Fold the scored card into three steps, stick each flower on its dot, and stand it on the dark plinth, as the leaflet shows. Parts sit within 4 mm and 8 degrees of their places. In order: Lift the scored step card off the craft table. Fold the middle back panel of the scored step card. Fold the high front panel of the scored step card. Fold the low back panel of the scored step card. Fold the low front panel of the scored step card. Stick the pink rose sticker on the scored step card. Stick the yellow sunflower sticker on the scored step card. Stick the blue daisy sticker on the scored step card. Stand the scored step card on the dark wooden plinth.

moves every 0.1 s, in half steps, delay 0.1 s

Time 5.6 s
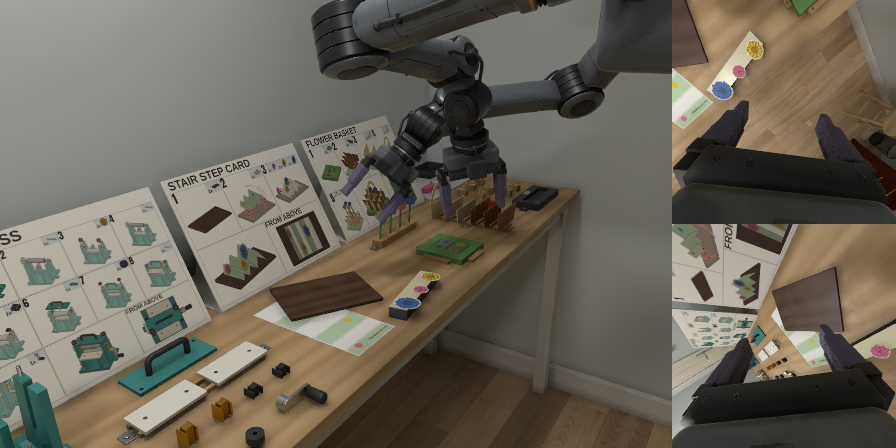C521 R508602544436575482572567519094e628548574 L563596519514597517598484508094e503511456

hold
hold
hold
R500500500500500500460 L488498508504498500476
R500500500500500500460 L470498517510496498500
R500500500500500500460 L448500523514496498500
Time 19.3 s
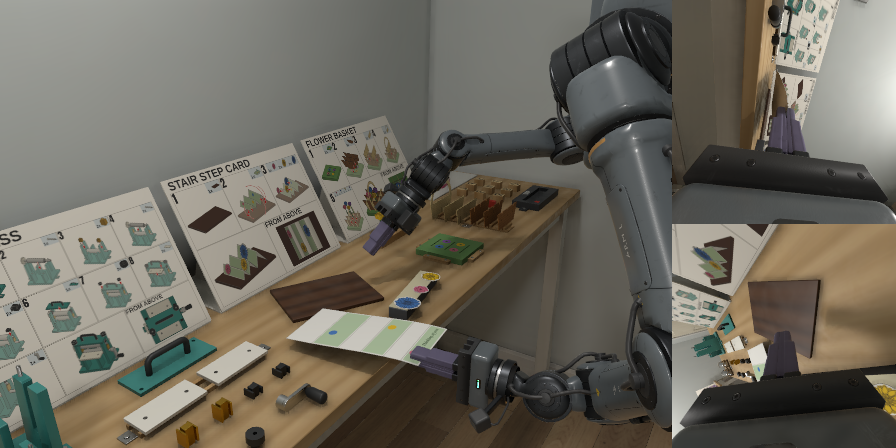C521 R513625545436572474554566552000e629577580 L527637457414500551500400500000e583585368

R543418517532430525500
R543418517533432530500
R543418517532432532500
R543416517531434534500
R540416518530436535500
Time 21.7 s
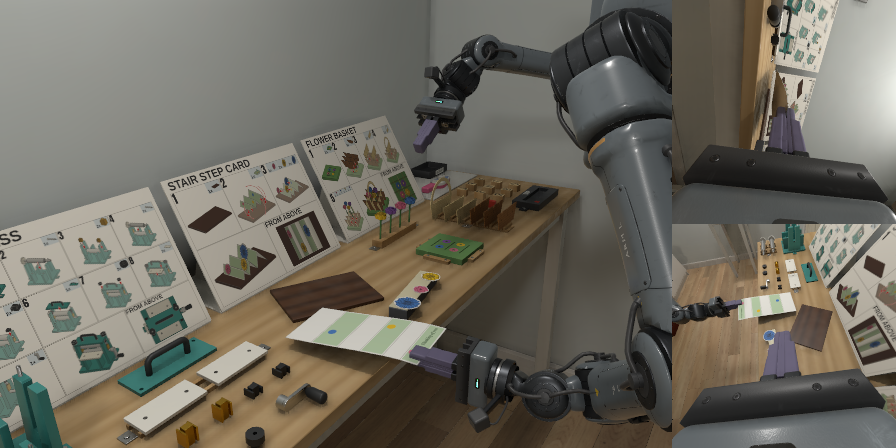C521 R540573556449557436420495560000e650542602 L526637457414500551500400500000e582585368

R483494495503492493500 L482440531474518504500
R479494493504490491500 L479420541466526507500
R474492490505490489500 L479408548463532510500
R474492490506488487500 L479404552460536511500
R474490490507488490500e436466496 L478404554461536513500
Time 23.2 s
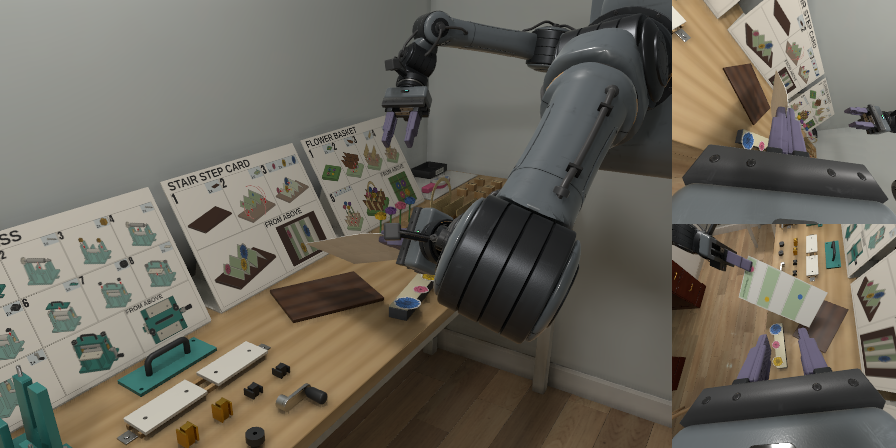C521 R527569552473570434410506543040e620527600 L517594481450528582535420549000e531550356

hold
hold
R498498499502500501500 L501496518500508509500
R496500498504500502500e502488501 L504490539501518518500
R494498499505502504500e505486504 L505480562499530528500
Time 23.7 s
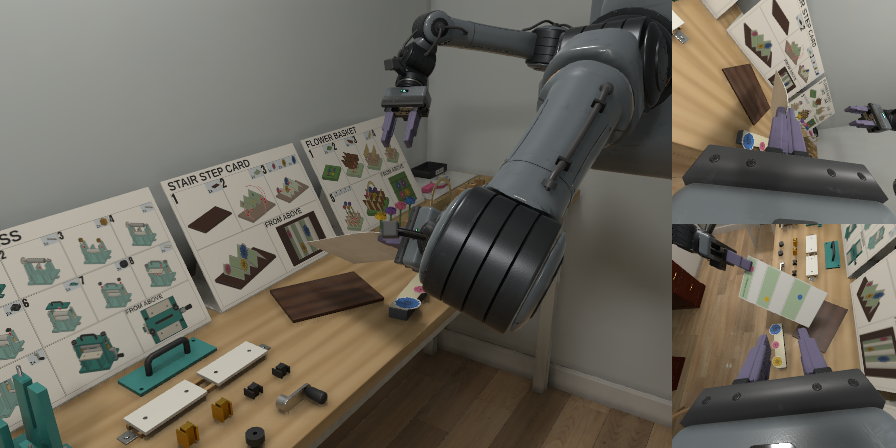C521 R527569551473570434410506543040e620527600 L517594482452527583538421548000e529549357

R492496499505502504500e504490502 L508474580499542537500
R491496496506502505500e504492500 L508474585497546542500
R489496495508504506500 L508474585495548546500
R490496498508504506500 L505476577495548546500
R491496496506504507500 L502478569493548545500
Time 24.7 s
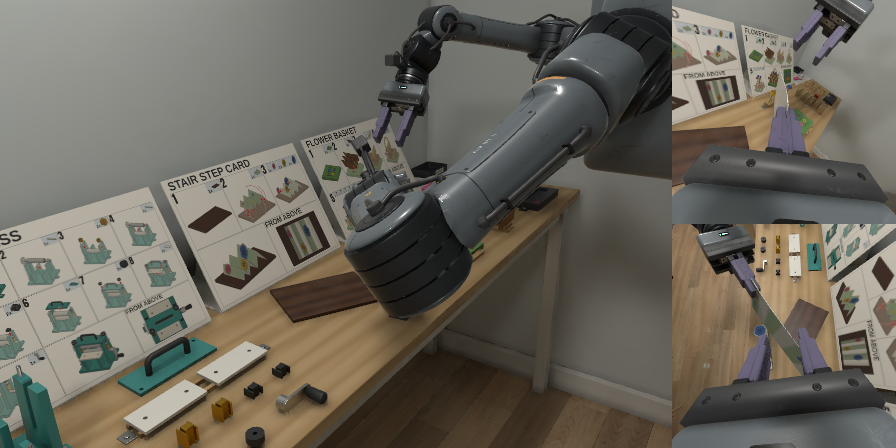C521 R522568550462575445413491548040e621524600 L517582519510524597598482494000e513555377

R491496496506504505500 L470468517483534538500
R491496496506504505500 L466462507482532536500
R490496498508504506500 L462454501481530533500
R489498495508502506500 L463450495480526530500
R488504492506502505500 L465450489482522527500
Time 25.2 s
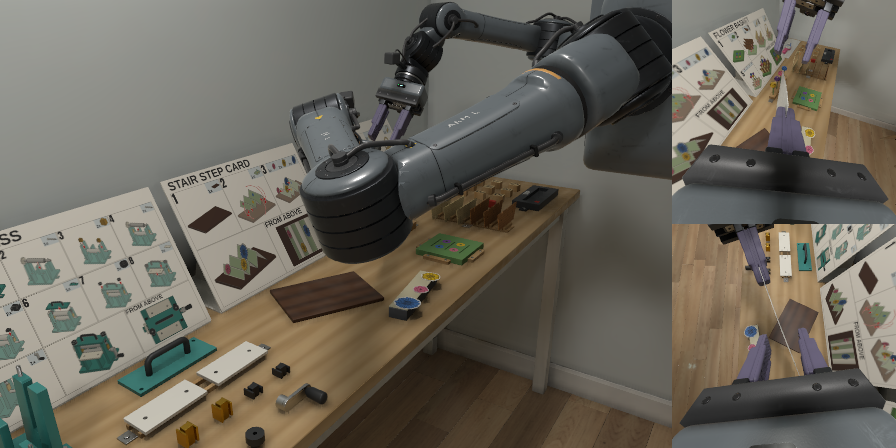C521 R519567549456577453415483550040e621523600 L509571523528545585592513463000e502546390

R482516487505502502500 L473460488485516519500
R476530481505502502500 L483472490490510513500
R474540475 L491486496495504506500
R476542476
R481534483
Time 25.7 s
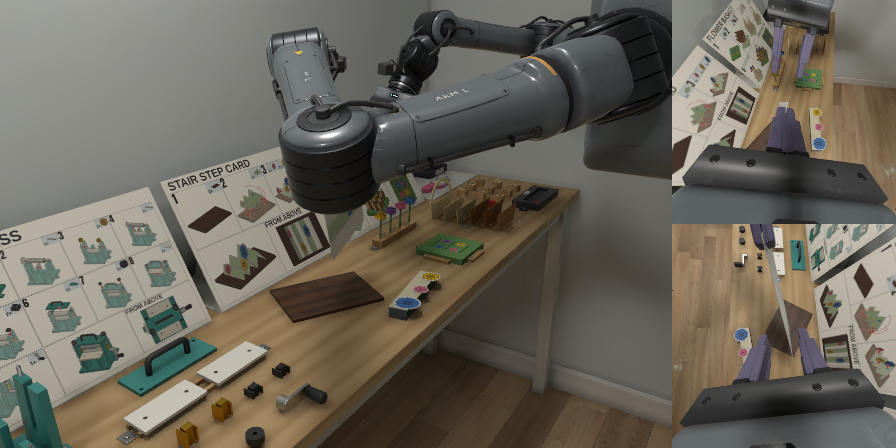C521 R514572544453577457416478550040e616526598 L502562521529559575583523449000e497537397

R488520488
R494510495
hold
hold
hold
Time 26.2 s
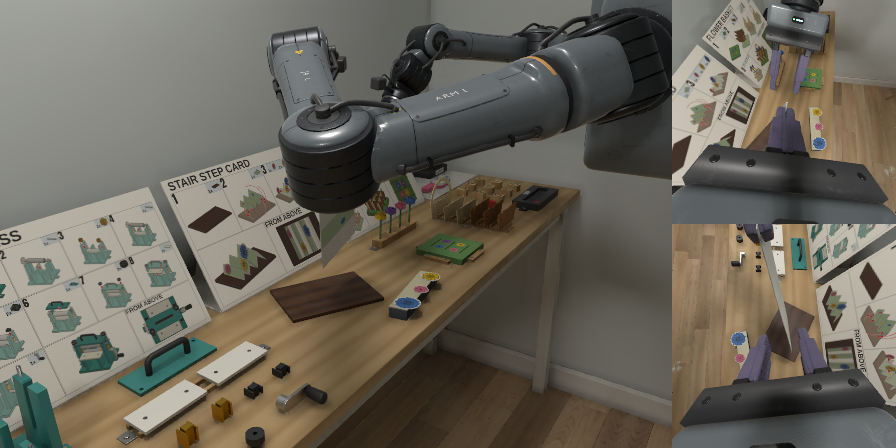C521 R511578542453577457416478550040e612528596 L502562521529560575583522449000e497537397

R500496500 L500496500
R500484500e502484501 L500486500e500480500
R500468500e502468501 L500470500e500464500
R500456500e500458500 L500456500e500456500
R500450500e500454500 L500450500e499452502
R500448500e500450500 L500448500e499450502
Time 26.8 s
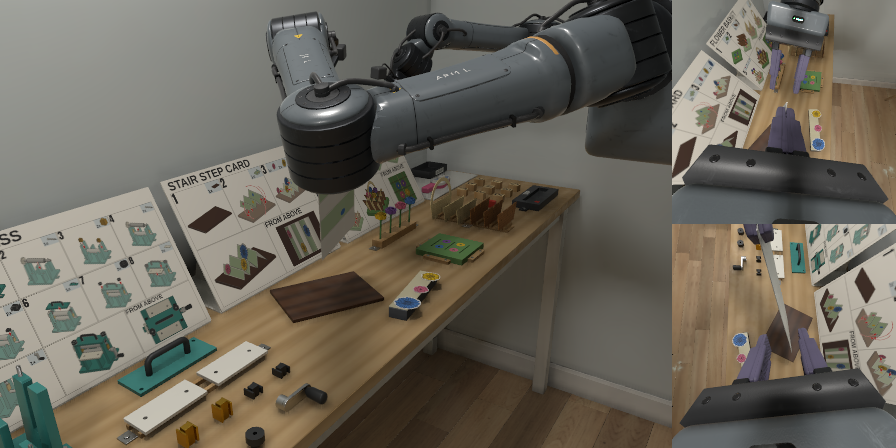C521 R511571542453577457417477550040e613522596 L502556521529560575583522449000e497531397

R500450500e500452500 L500450500e499454502
R500456500e500456500 L501456498e499456502
R500460500e500458500 L500460500e500458500
R500460500e500458500 L500458500e499458502
R500462500e500460500 L500462500e500460500
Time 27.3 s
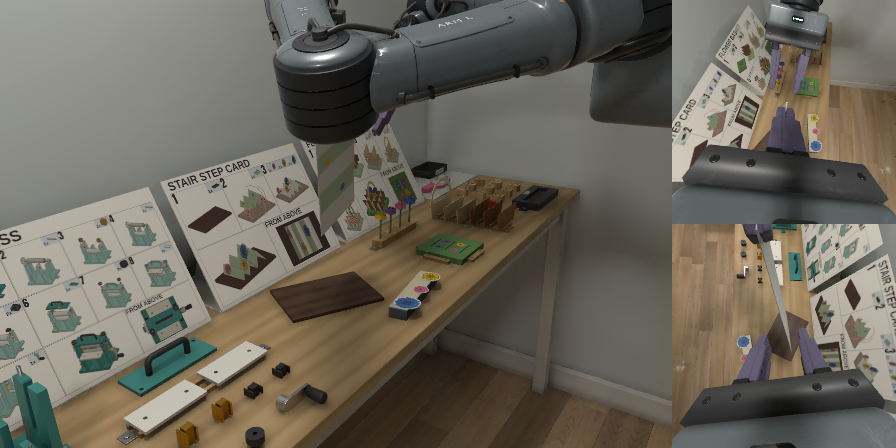C521 R511558542453577457416478550040e612509596 L502542521529560575583522449000e496518397

R500476500e502470501 L500478500e501468498
hold
L500498500
hold
hold
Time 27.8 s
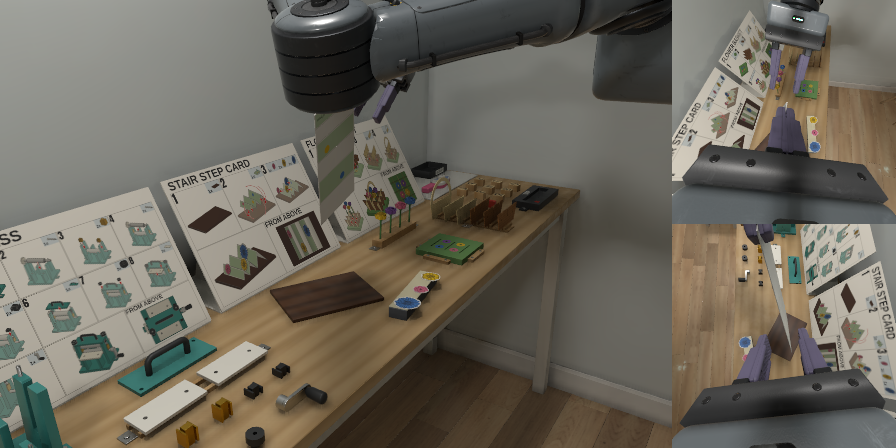C521 R511553541454577457416478550040e613503596 L502537521529560575583522449000e497511397

hold
R497504497491498505500
R492510492482494512500
R488518488470492519500
R481522485461488524500
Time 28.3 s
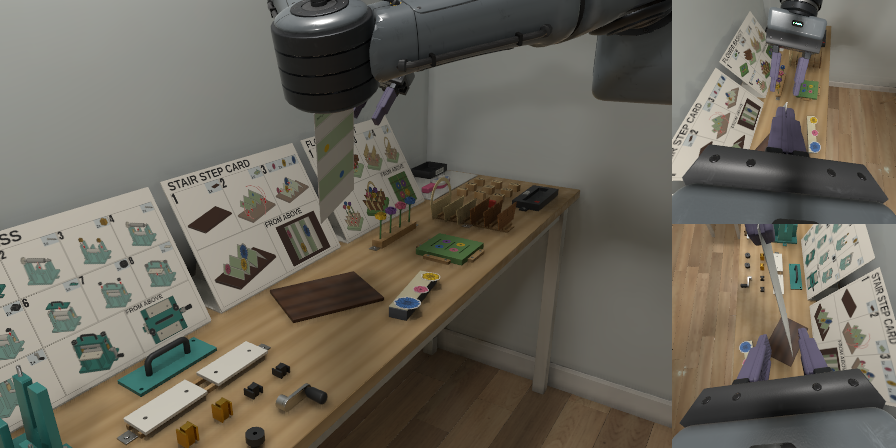C521 R510554541451572451416478550040e615506597 L502537521529560575583522449000e496511397

R480526480457488527500
R478526479460490526500
R478524475471492520500
R477520472481494513500
R480514476
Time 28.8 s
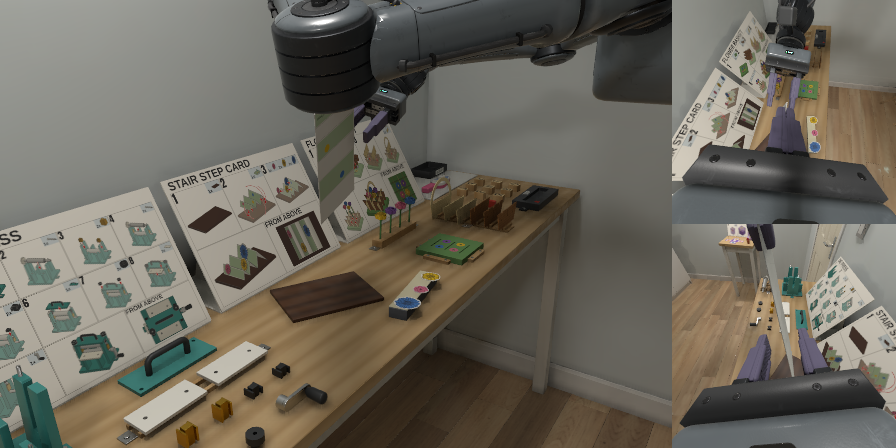C521 R504560535445539426416476549040e619524594 L502537521529560575583522449000e496511397

R488510484
R493502490
hold
hold
hold
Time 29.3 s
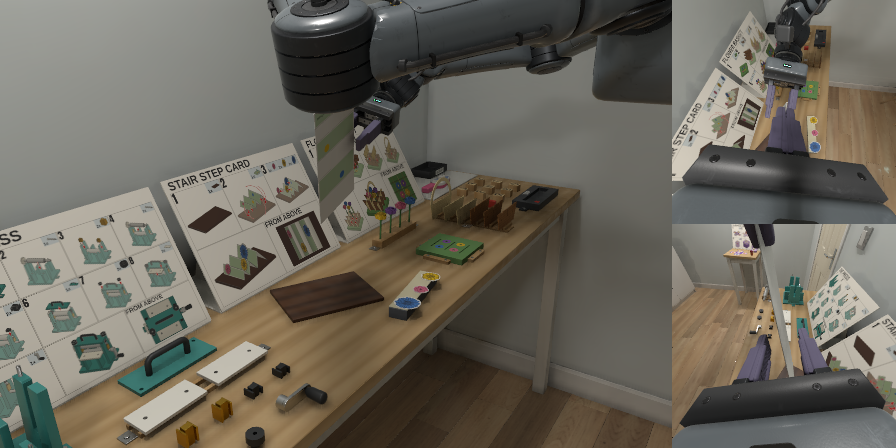C521 R501562531445535424416476549040e615527591 L502537521529560575583522449000e496511397

R499500502500502500460
hold
R500502500497500501500
R500500500
R500500500500500500500
hold
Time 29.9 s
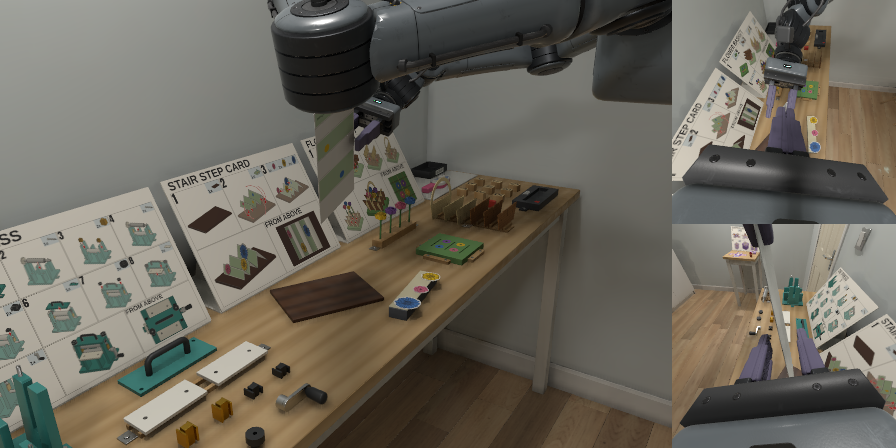C521 R501563531445534424417476550029e616527591 L502537521529560575583522449000e496511397

hold
hold
L500500500500500500536
hold
hold
hold
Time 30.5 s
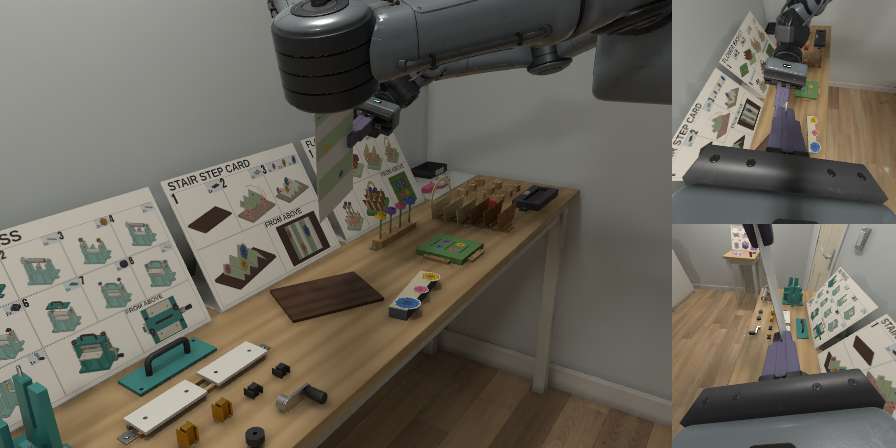C521 R501563531445534424417476550000e616527591 L502537521529560575583522449000e496511397

hold
hold
hold
hold
L501500498
L497494492
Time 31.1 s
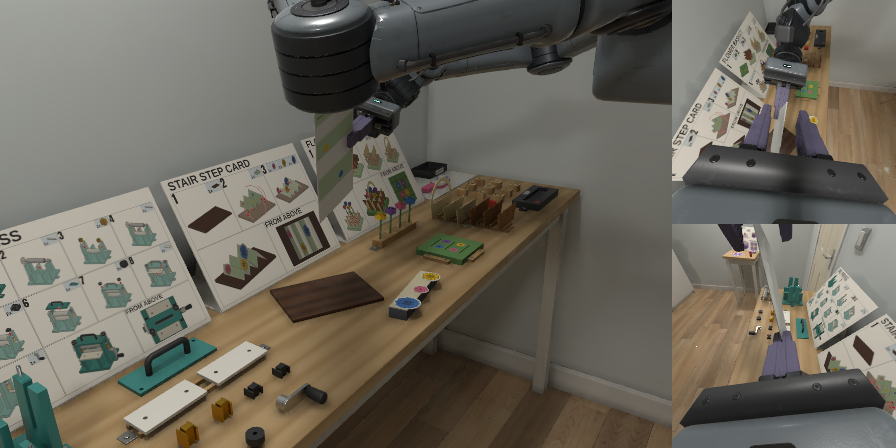C521 R501563531444534424417476550000e616527591 L502537521529560575583522449036e496511397

L494486484
L488478473
R502498501498500499500 L483472464499502497500
R505496502494502495500 L472470459500504489500
R510490507488502492500 L462472461503506479500
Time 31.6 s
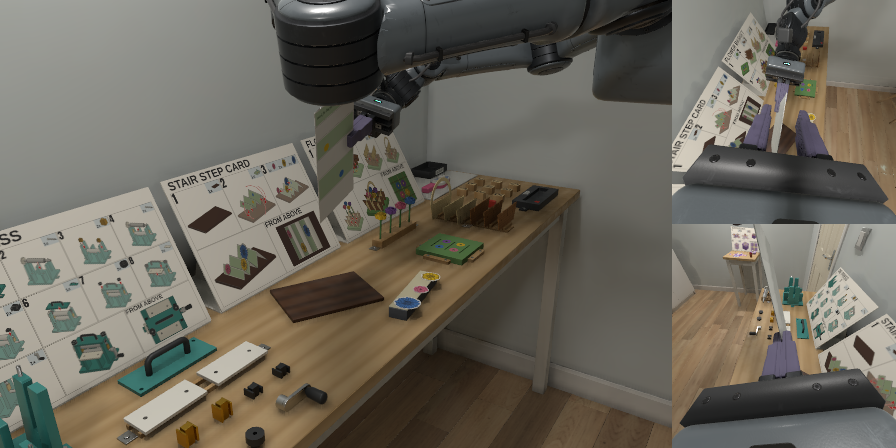C521 R501562531445534424417477551000e616527591 L499531514531559574583521449036e497509393

R518482513479504488500 L453488468504508467500
R527478518472506483500 L452508481505510459500
R530476520469506482500 L471540500506508452500
R531476523465506480500 L496564520505506450500
R534476522464506477500 L525582533503502449500
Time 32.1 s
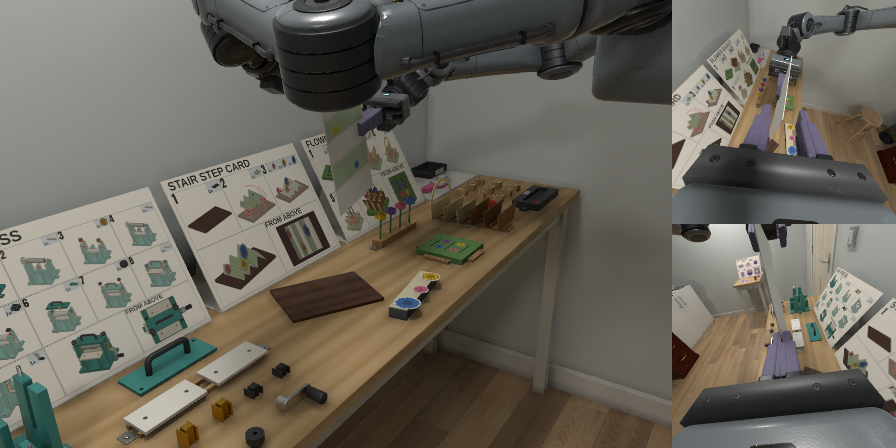C521 R508557536445523420418502557000e623530593 L489534509555540574582493443036e497511395

R532478521466506478500 L547586538503496449500
R533480519465506480500 L563582530503492449500
R534480517465506480500 L568572519502490451500
R534482517467506481500 L568552515503488460500
R530484516471506483500 L563536517500488470500
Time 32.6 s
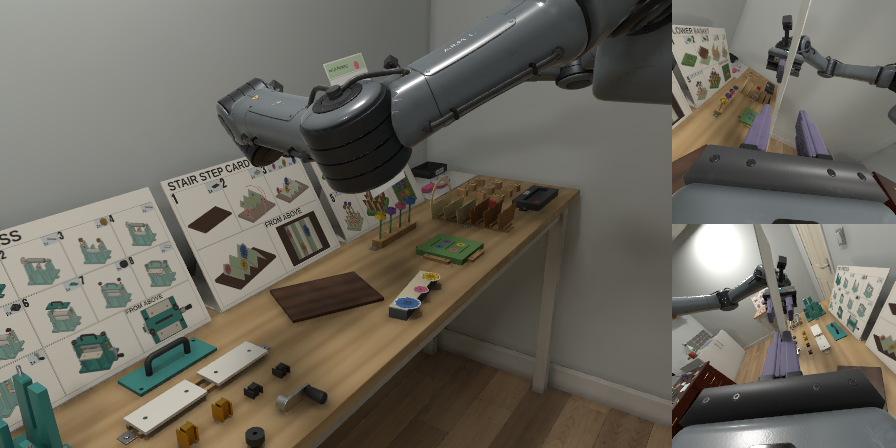C521 R517551541443507418426538555000e634536593 L504556517563509577572456446036e503532399

R523490512478504486500 L550520525500492480500
R514494508484502491500 L538508532500496489500
R506496505491502496500 L526502529
R502498501 L517502521
L509500510
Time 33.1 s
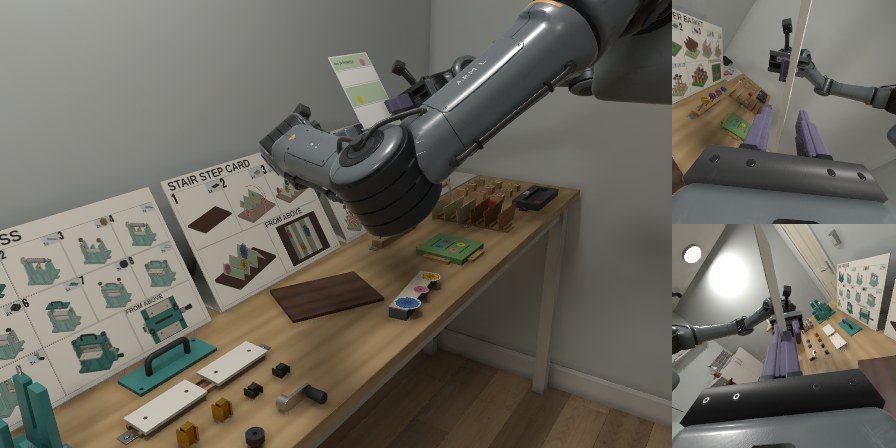C521 R522549544441500420432553550000e642540592 L515560524559500580568447450036e511544399

hold
hold
hold
L498506495500500500464
L498510490
L499508493
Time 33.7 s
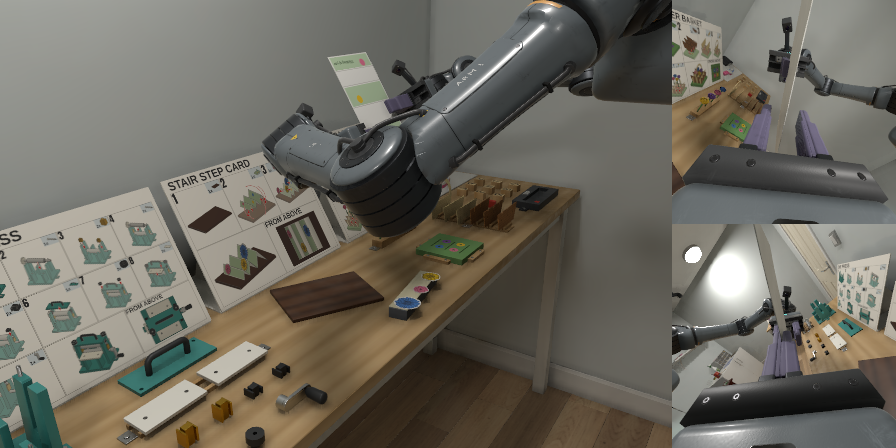C521 R522549544441500420432553550000e642540592 L516560524559500580568447450036e511545399

hold
hold
hold
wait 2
R500500500500500500540
R500500500500500500540
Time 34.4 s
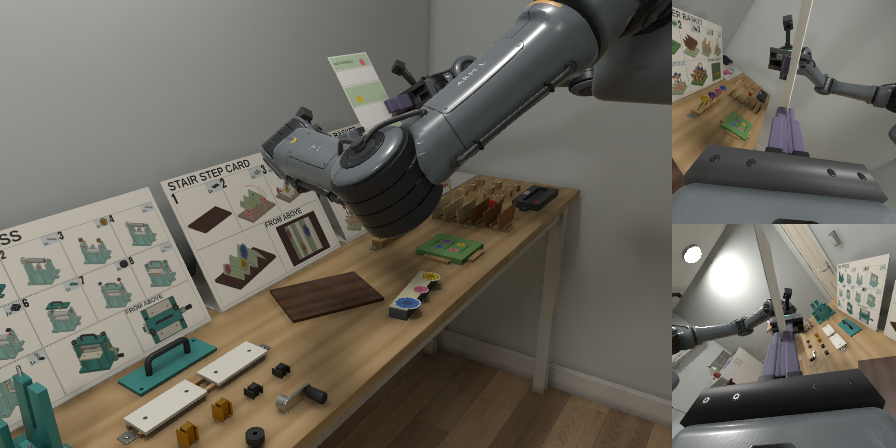C521 R522549544441500420432553550000e642540592 L516561523559500580568447449000e511545399

R500500500500500500540
R500500500500500500540
R500500500500500500540
R500500500500500500530
hold
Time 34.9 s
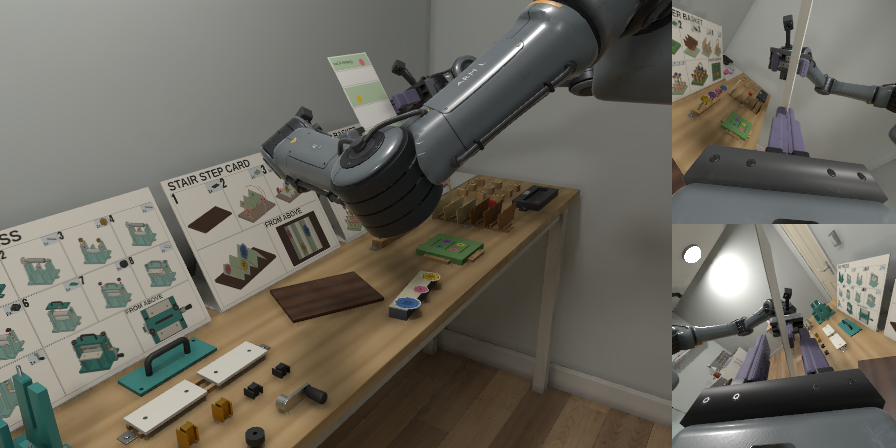C521 R522549544440500420432553551050e642540592 L516561523559500580568447450000e511545399

hold
R503500503
R509500510
R517500521
R524502530504498500500
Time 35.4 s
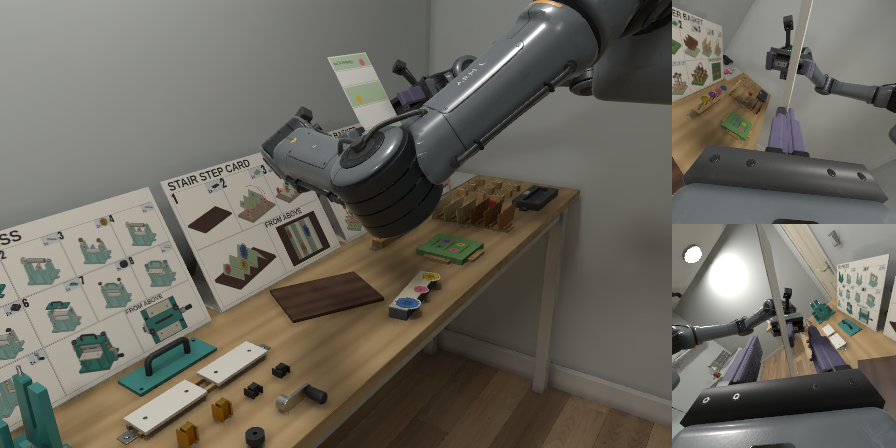C521 R522549545441500420432553551066e643539593 L516561523559500580568447450000e511545399

R527504532514496502500
R529504524531494505500 L501498503
R527508512548492506500 L501496503
R525512502562488508500 L500496504
R523512497570486509500 L498496504
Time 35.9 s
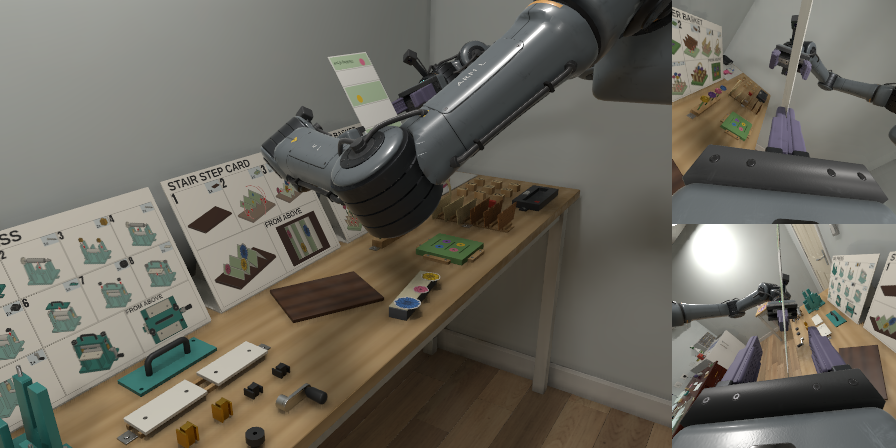C521 R530550551444517419428538558066e647530598 L516561524559500580568447450000e511545399

R521512496570486509500 L499496502
R517510497558488508500
R512508499541492505500 L499498502
R507504499525496502500
hold
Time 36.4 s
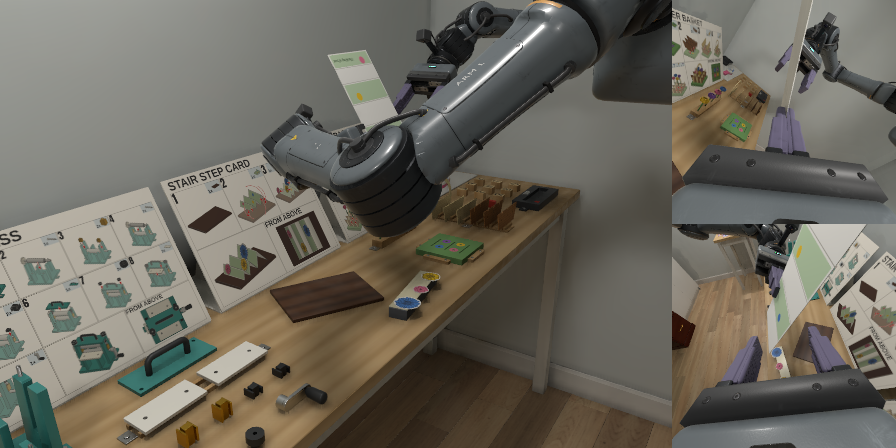C521 R535553550449555434420497560066e646516603 L516560524559500580568447450000e511545399

hold
hold
R494506493500500500497
R488514484499500502500
R480524476
